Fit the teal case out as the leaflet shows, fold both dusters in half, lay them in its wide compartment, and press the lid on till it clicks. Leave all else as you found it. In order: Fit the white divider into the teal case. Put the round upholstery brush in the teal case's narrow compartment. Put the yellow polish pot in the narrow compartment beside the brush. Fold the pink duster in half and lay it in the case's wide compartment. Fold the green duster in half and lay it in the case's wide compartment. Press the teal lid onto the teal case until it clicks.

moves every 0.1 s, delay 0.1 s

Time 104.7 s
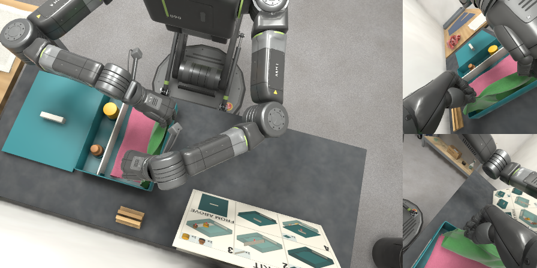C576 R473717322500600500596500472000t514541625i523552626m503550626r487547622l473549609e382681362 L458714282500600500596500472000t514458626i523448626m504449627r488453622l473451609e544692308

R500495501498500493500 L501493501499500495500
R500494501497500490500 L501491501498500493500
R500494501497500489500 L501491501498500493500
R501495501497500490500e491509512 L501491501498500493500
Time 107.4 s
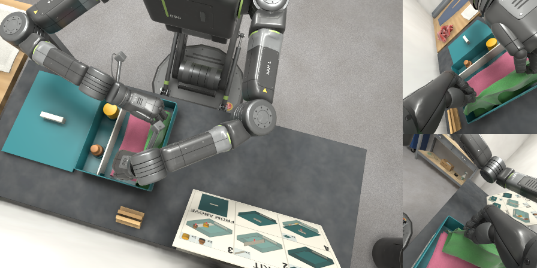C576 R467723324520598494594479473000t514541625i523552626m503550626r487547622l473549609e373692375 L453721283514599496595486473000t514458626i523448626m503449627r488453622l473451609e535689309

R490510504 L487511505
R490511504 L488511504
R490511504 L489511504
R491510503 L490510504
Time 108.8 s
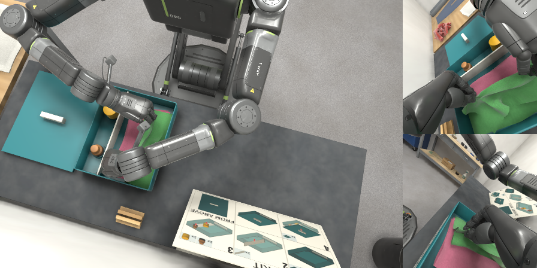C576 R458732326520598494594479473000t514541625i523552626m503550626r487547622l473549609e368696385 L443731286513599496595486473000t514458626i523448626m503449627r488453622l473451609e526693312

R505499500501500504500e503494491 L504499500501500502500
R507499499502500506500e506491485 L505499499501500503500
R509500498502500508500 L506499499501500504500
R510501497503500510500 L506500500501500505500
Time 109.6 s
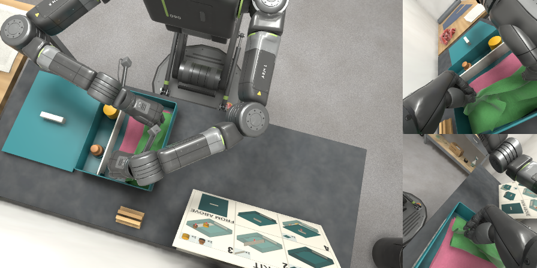C576 R463733324497600501596503472000t514541625i523552626m503550626r487547622l473549609e375690372 L446732285503600499596497472000t514458626i523448626m503449627r488453622l473451609e533697311

R501504501505500517500 L500503502501500505500
R496504502504500517500 L496504502501500504500
R494504503504500517500 L493504503501500503500
R493505503504500516500 L493504503501500502500
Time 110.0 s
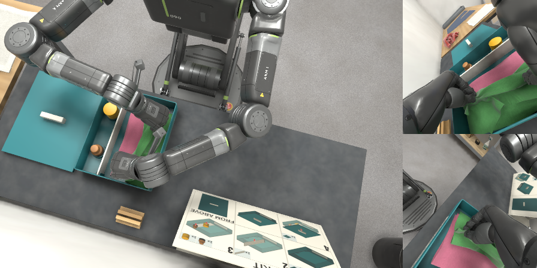C576 R462735325474596507593527473000t514541625i523552626m503551626r487547622l473549609e382685362 L445733285497600501596503472000t514458626i523448626m503449627r488453622l473451609e535701311

R494505503504500514500 L493504503
R493504503503500511500 L492503503500500501500
R492504504502500508500 L492503504
R492503504501500505500e500495500 L492503504
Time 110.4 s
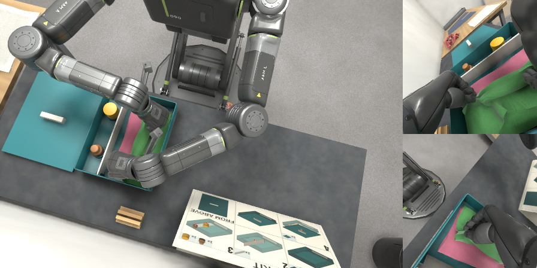C576 R458737326458590512586544475000t514541625i523552626m503551626r487547622l473549609e387682357 L441735286495600502596505472000t514458626i523448626m504449627r488453622l473451609e533702312

R492502504 L493502503
R493501504 L494502503499500499500
R494502503 L495502503
R496501502 L496500502499500499500
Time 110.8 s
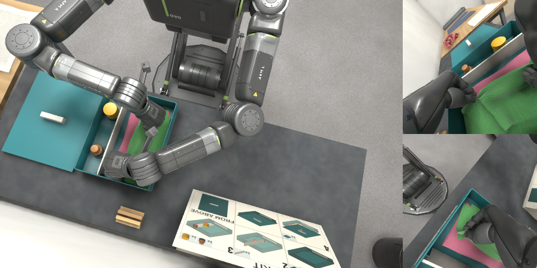C576 R455738327455588513585547475000t514541625i523552626m503551626r487547622l473549609e386681358 L438737287496600501596504472000t514458626i523448626m503449627r488453622l473451609e530702313

R498500501
hold
hold
hold
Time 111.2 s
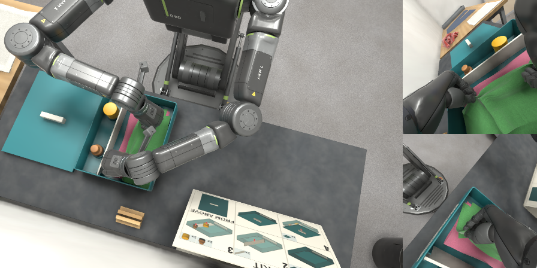C576 R454739327455588513585547475000t514541625i523552626m503551626r487547622l473549609e385681359 L438737287497600501596503472000t514458626i523448626m503449627r488453622l473451609e529702313

hold
R501497501 L502498500500505500500
R502496500500500499500 L502497500500510499500
R502495500500500498500 L502495500499515499500
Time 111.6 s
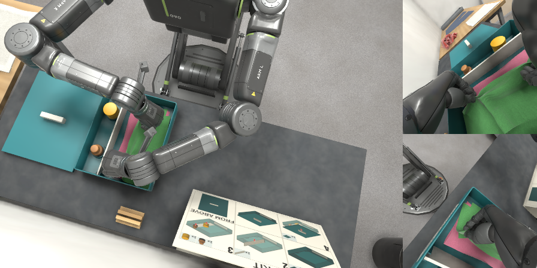C576 R454738327455588513585547475000t514541625i523552626m503551626r487547622l473549609e385681359 L438737287497600501595503468000t514458626i523448626m503449627r488453622l473451609e528701313

R502496500499500497500 L502495501499518499500e482485501
R502495500499500497500 L503495500499520499500e480480501
R503495500499500497500 L503495500499519498500e477478503
R503495500499500497500 L503495500499517499500e478479504
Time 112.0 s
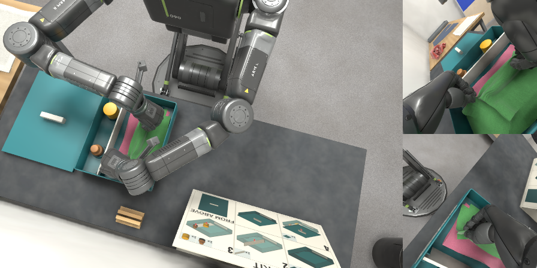C576 R455737327459590512587543475000t514541625i523552626m503551626r487547622l473549609e384681360 L439735287499600500584501446000t514458626i523448626m503449627r488453622l473451609e522696314

R502496500 L503495500500514499500e480481506
R502498501500500499500 L503497500500508500500
hold
R501499501
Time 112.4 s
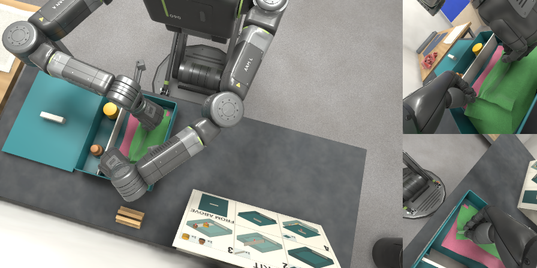C576 R455736327461591511588541475000t514541625i523552626m503551626r487547622l473549609e384681360 L439734287500600500574501433000t514458626i523448626m503449627r488453622l473451609e515689315

L501498501
L501498501
R501497501499500498500 L501497501
R501493501498500496500 L502494501
R500488501498500493500 L503490501499500499500e500491498
